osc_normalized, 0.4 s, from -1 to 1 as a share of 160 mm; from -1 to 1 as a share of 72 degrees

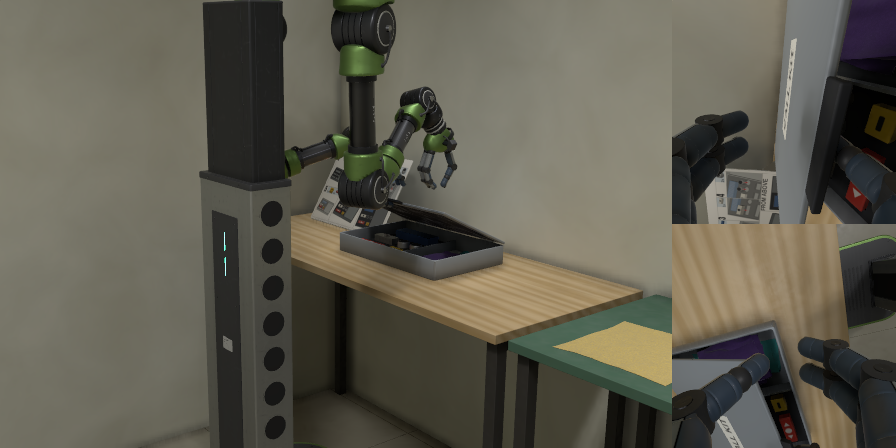R 428 -125 303, 0 1 -100, -98 18 0, 22, tips 0 -20 146, 12 19 147, -12 19 146. L 505 140 224, 85 1 -53, -53 0 -85, 57, tips 0 38 146, 12 -36 147, -12 -36 147. Base. Camera -1187 -1766 712, 59 77 -23, 79 -61 0

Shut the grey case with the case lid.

[0.000, 0.000, 0.000, 0.000, 0.000, 0.000, 0.64, 0.000, 0.000, 0.000, 0.000, 0.000, 0.000, 0.000, 0.000, 0.000, -0.135, -0.004, -0.409, 0.000, 0.000, 0.000, 0.14, 0.000, -0.007, -0.006, 0.000, 0.000, 0.000, 0.000, 0.000, 0.000, 0.000, 0.000, 0.000]
